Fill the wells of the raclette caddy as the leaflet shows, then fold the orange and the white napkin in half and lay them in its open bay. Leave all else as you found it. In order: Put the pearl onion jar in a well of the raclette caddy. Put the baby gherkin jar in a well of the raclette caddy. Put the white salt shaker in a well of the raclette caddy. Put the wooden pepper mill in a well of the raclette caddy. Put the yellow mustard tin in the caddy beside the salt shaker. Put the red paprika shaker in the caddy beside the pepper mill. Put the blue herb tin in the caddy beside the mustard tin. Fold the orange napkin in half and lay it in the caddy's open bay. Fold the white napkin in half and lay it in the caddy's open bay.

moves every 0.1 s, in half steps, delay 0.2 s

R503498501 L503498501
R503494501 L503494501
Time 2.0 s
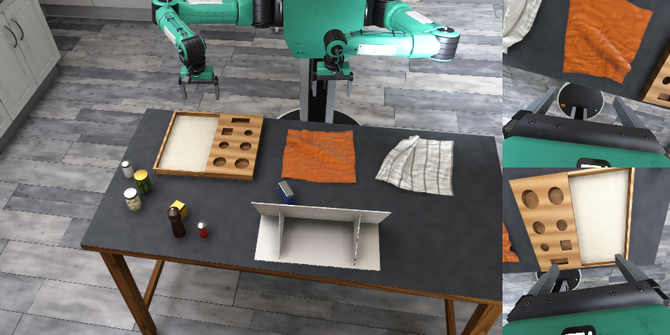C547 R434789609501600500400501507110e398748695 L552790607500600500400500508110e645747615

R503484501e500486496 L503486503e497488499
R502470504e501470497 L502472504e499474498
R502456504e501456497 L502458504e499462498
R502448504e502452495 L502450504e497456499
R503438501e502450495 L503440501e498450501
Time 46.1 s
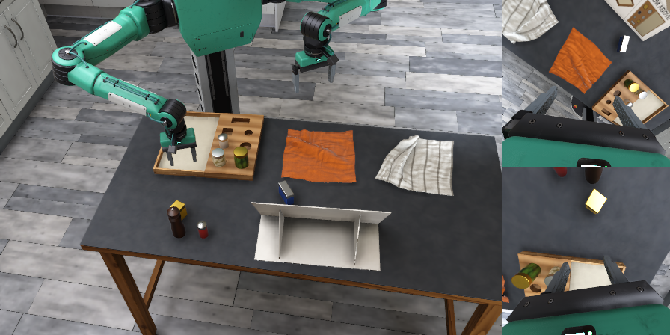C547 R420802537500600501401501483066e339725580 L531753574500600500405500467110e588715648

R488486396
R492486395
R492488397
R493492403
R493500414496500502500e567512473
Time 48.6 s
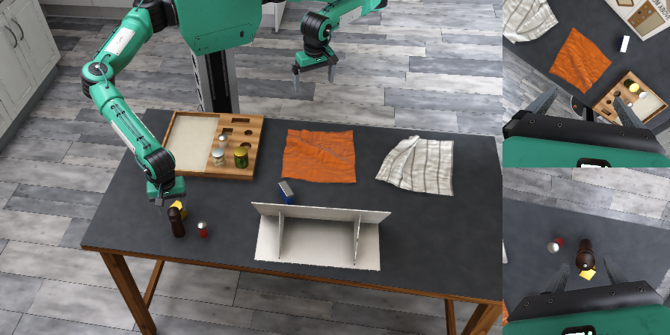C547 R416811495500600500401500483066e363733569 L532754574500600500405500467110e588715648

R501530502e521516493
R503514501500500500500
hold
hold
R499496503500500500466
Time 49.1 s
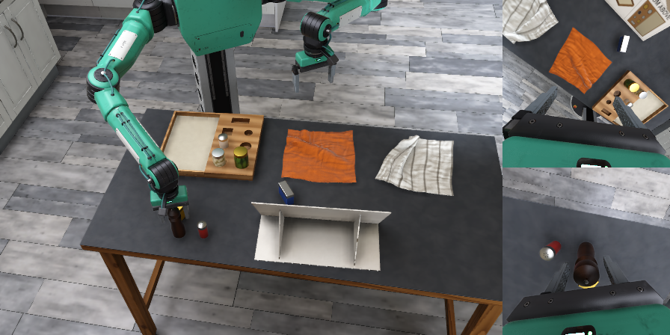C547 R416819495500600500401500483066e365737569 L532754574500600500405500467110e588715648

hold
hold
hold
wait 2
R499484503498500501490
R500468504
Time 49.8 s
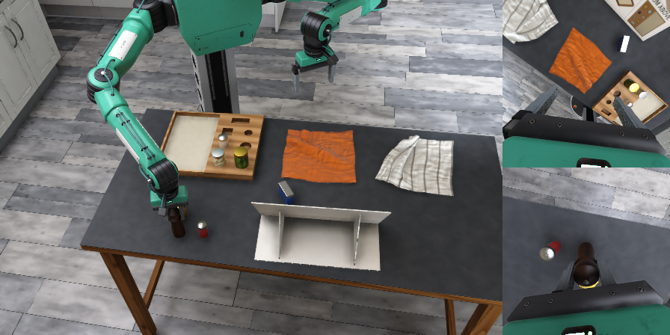C547 R416819495500600500401500483040e365737569 L532754574500600500405500467110e588715648

R499438509500500500500
R502414519
R502400536e470448511
R502404556e459450516
R504420579e449456522
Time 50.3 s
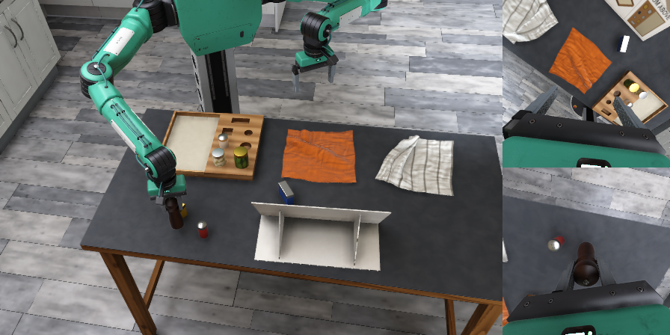C547 R416800500500600500401500483040e359728571 L531754574500600500405500467110e588715648

R504438596e446464526
R505462607
R505478613
R509490616
R513496616e464492522
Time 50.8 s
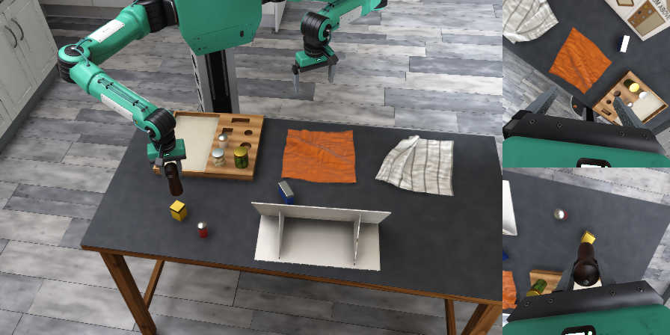C547 R417789522500600499401499483040e343720578 L531754574500600500406500467110e588715648

R524498616
R536498613
R549498608
R561498600
R573500593502500499500e545492474
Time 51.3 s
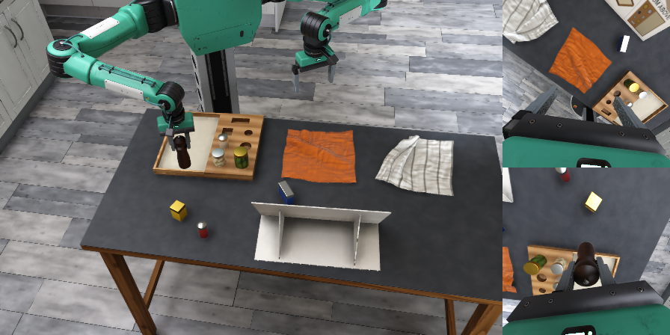C547 R425788553499600499401499483040e337718582 L531753574500600500405500467110e588715648

R582500584e560486468
R589498575e576486463
R594498566e590490461
R599502562e599498462
R599508558e603498466
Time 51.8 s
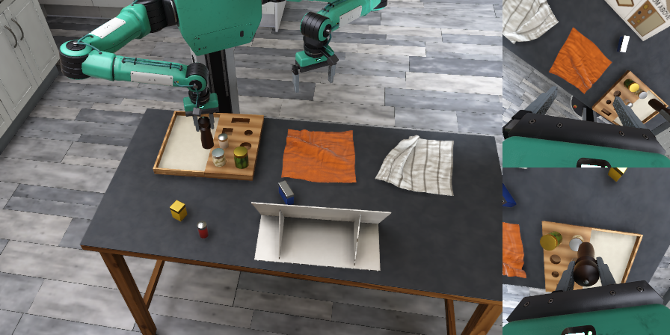C547 R447789573499600500401499483040e354715574 L532753574500600500405500467110e588715648

R594522557e607508471
R588536553499500498500e603516477
R571556543
R548568530
R524558516
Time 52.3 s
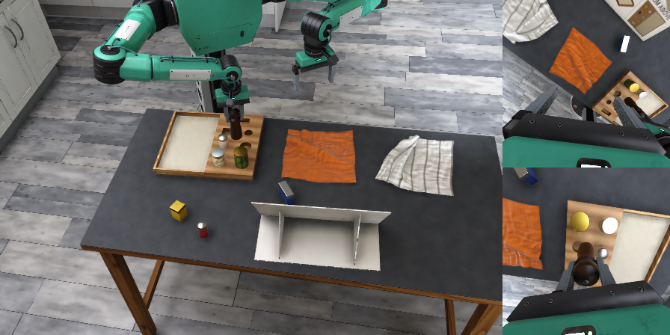C547 R468796585499600500401499483040e380718567 L532754574500600500405500467110e588715648

R507538506
R499518503
hold
hold
hold
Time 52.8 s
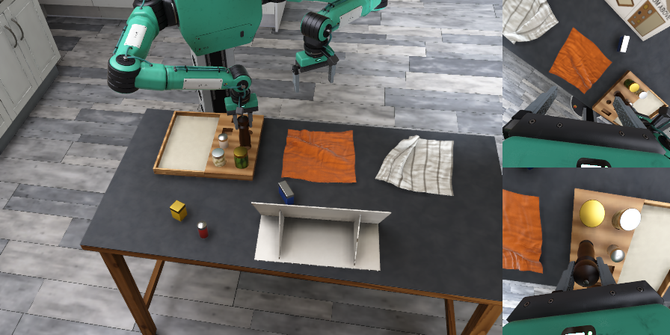C547 R472806587500600500401500483040e385724566 L532754574500600500405500467110e588715648

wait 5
R496498502
hold
hold
hold
R498508501
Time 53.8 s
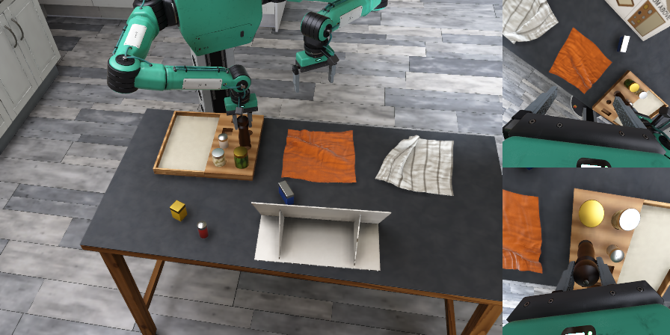C547 R472806587500600500401500483040e385724566 L532754574500600500405500467110e588715648

R498520501
R498524501
R499522503
R499522503e511510500
R499526503
R498526501
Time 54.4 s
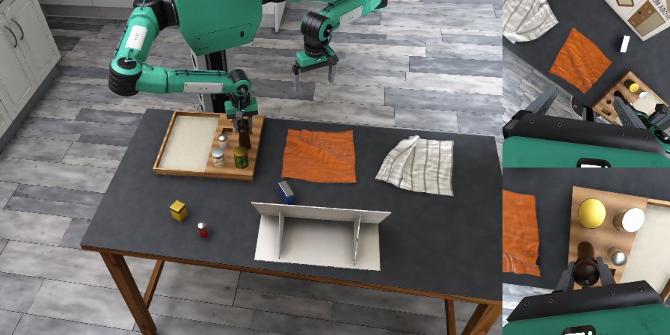C547 R472811587500600500401500483040e386727566 L532754574500600500405500467110e588715648

R498524501
R498512501
hold
hold
hold
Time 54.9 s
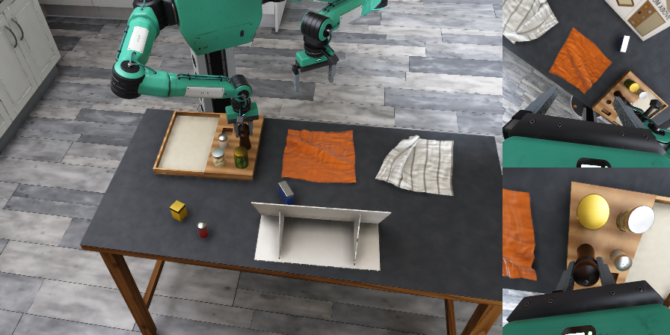C547 R472816587500600500401500483040e387729565 L532753574500600500405500467110e588715648

R496508502500500500517
hold
hold
hold
hold
